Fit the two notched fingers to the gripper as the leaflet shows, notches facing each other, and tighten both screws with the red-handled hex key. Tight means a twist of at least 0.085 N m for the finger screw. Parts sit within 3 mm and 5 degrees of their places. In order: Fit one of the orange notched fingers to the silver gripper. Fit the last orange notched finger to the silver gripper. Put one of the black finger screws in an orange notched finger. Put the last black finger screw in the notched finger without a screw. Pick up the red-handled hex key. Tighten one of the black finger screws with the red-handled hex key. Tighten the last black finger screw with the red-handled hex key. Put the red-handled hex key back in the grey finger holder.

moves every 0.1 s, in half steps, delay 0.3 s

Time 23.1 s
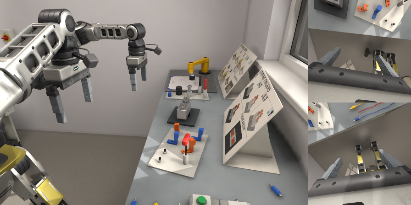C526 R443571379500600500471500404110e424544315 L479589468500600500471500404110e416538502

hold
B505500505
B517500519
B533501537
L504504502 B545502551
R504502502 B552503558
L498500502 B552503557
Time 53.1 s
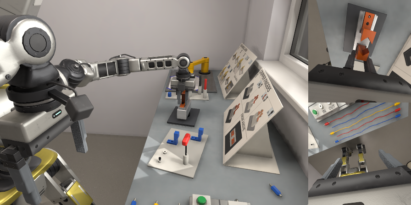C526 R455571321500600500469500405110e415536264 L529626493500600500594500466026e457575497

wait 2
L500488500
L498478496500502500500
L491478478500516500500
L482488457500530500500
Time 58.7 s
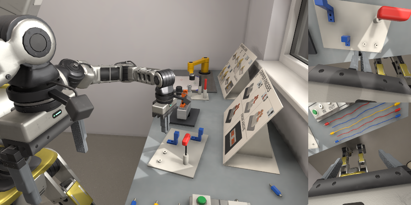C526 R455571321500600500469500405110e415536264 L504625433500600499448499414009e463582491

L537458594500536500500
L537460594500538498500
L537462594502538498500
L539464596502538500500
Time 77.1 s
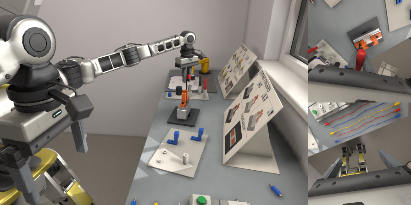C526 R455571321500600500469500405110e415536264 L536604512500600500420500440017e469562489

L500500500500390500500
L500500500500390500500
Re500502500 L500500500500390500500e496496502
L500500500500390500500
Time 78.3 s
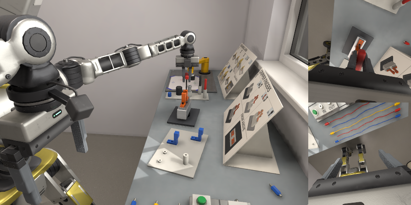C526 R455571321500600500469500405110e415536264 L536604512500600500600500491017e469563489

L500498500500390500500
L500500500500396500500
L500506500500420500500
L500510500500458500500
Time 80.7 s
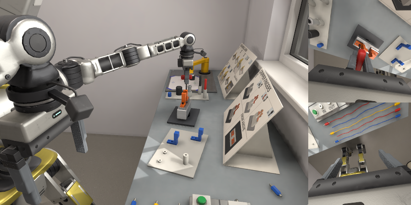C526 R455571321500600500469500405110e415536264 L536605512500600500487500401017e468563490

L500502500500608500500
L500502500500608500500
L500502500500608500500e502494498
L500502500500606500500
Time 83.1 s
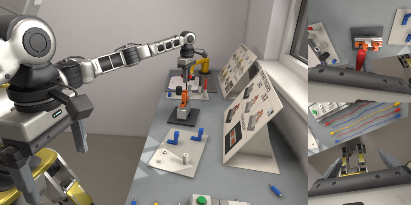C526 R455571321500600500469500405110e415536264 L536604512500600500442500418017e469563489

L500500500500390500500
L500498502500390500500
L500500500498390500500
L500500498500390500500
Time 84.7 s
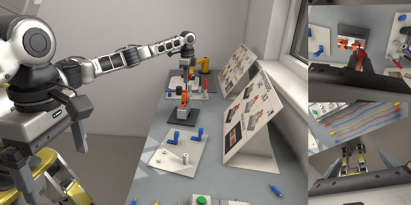C526 R455571321500600500469500405110e415536264 L536604512500600500531500595017e469564489

L500502500500602500500
L500502500500606500500e498494504
L500502500500608500500
L500502500500608500500
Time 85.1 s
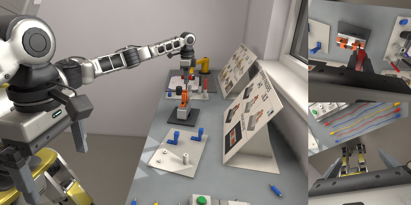C526 R455571321500600500469500405110e415536264 L536605512500600500541500591017e469564489

L500502500500608500500
L500502500500608500500
L500502500500606500500
L500502500500606500500
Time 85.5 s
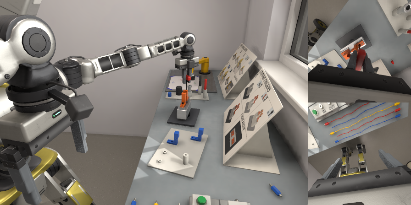C526 R455571321500600500469500405110e415536264 L536605512500600500594500533017e469564489

L500502500500608500500
L500502500502608500500
Re500500502 L500502500502608500500e498494500
L500502500500606502500
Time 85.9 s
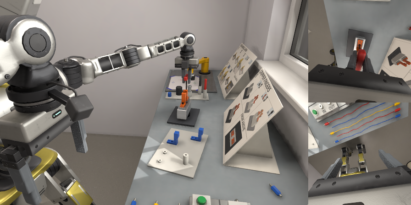C526 R455571321500600500469500405110e415536264 L536605512500600500589499454017e469564489

L500502502500606502500
L500502500500608500500
L500502500500608500500
L500502500500608500500
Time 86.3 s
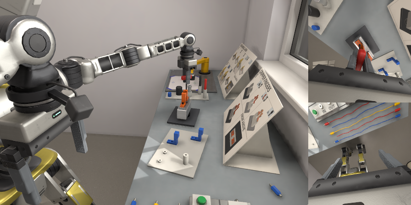C526 R455571321500600500469500405110e415536264 L536605512500600500527500404017e469563489

L500502500500606500500
L500502500500606500500
Re500502500 L500502500500608500500e498494500
L500502500500608500500
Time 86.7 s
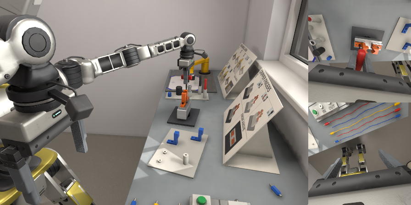C526 R455571321500600500469500405110e415536264 L536605512500600500457500410017e469563489

L500502500500608500500
L500502500500608500500
L500502500500606500500
L500502500500600500500
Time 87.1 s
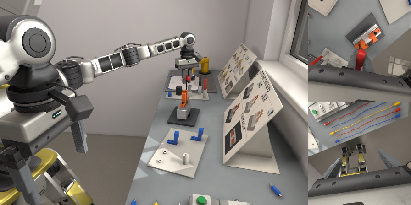C526 R455572321500600500469500405110e415536264 L536605512500600500405500469017e468563490

L500502500500562500500
L500502500500522500500
hold
hold
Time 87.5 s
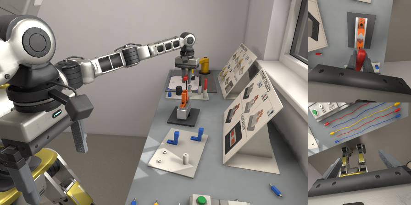C526 R455571321500600500469500405110e415536264 L536606512500600500417500555017e468563490

L500496500498482500500
L500490502498462500500
L500490500500432500500
L500496500500404500500e502494498
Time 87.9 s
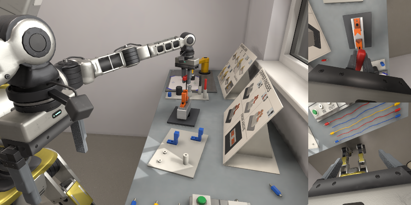C526 R455571321500600500469500405110e415536264 L536606512500600501423500563017e468563490

L500500500500392502500
L500500500500390500500
L500500498500390500500
L500500500500390500500
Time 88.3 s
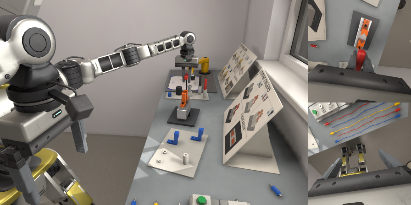C526 R455571321500600500469500405110e415536264 L536604512500600500402500519017e469562489

L500500500500390500500
L500500500500390500500
L500498500500392500500e502496498
Re504504500 L500500500500392500500
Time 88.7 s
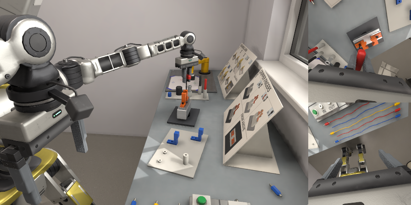C526 R455571321500600500469500405110e415536264 L536604512500600500420500440017e469563489

L500500500500390500500
L500500500500390500500
L500500500500390500500
Re500500500 L500500500500390500500e498496500
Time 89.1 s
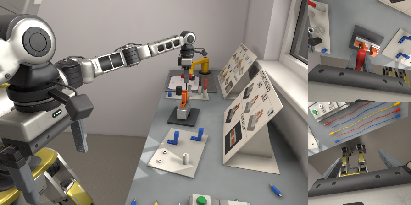C526 R455571321500600500469500405110e415536264 L536604512500600500491500400017e469563489

L500500500500390500500
L500498500498390500500
L500500500500390500500
L500500500500390500500
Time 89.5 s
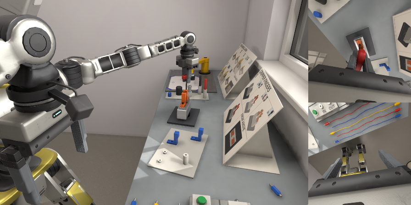C526 R455571321500600500469500405110e415536264 L536604512500600500560500420017e469563489

L498500500500390500500
L500500500500390500500
L500500500500390500500e498498504
L500500500500390500500
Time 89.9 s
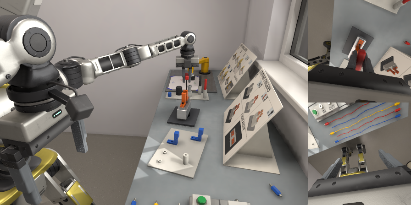C526 R455571321500600500469500405110e415536264 L536604512500600500600500501017e469563489

L500498500502390500500
L500502500500396500500
L500506500500420500500
L500510500500456500500
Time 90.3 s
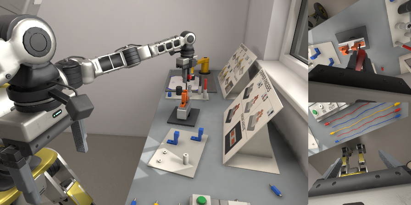C526 R455571321500600500469500405110e415536264 L536604512500600500566500575017e469563489

L500508500500522500500
L500502500500578500500
L500502500500602500500
L500502500500608500500e498494504
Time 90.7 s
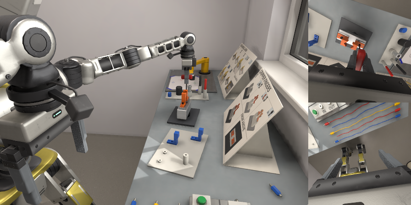C526 R455571321500600500469500405110e415536264 L536605512500600500516500599017e469565489

L500502500500608500500
L500502500500606500500
L500502500500606500500
L500502500500608500500
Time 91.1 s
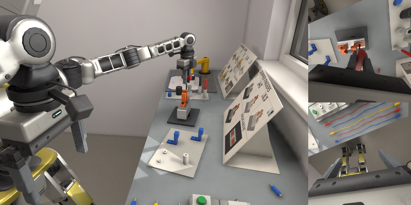C526 R455571321500600500469500405110e415536264 L536606512500600500566500575017e469564489

L500502500500608500500
L500502500500608500500
L500502500500608500500
L500502500500606500500
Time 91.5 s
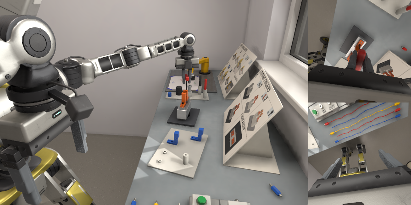C526 R455571321500600500469500405110e415536264 L536606512500600500600499493017e469564489

Re500500502 L500502500502606500500e500492500
L500502500502608500500
L500502500500608500500
L500502500500608502500
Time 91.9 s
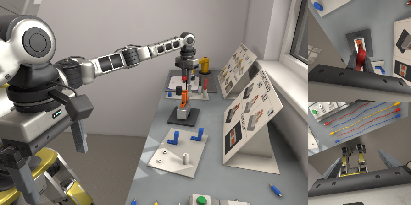C526 R455571321500600500469500405110e415536264 L536606512501600500571499429017e469564489

L500502500500608500500
L500502500500606500500
L500502500500606500500
L500502500500608500500
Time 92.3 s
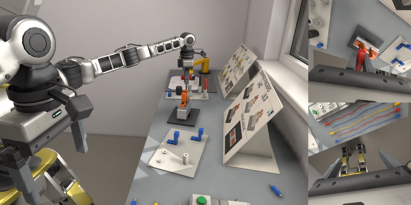C526 R455571321500600500469500405110e415536264 L536606512500600500486500401017e469563489

L500502500500608500500
L500502500500606500500
Re500500500 L500502500500606500500e500492500
L500502500500608500500
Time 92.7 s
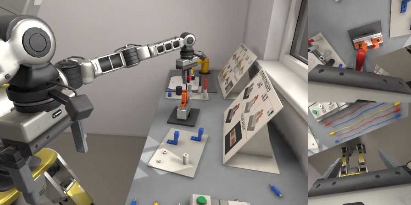C526 R455571321500600500469500405110e415536264 L536606512500600500419500442017e468563490

L500502500500608500500
L500502500500600500500
L500502500500562500500
hold
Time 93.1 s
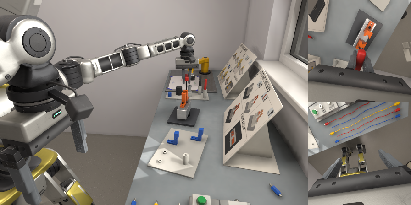C526 R455571321500600500469500405110e415536264 L536606512500600500400500509017e468563490

hold
hold
L500496500498484500500
L500490500498464500500
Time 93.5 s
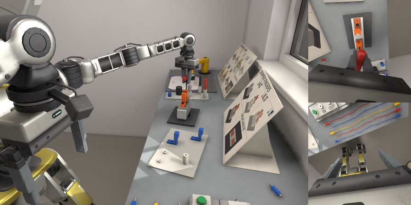C526 R455571321500600500469500405110e415536264 L536606512500600500422500563017e468563490

L500490500500432502500
L500496500500404502500
L500500500500392500500
L500500500500390500500
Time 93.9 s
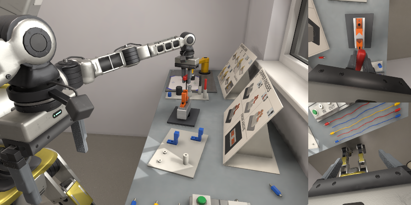C526 R455571321500600500469500405110e415536264 L536605512500600500417500556017e468563490

L500498500500390500500e498496500
L500500500500390500500
L500500500500390500500
L500500500500390500500
